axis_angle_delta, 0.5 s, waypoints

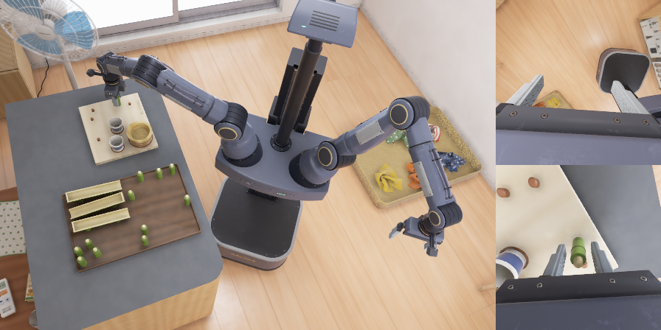R -41 -731 55, 0 0 -100, -98 -21 0, 40. L 306 497 275, 0 0 -100, 0 -100 0, 110. Camera 938 -37 1509, -51 -4 -86, -27 95 12

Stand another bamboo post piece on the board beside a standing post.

right position: 0.5 0.4 5.8; rotation: -0.93 -0.30 0.21 0.1
left position: 0.0 0.0 0.0; rotation: -0.68 0.15 0.72 0.1
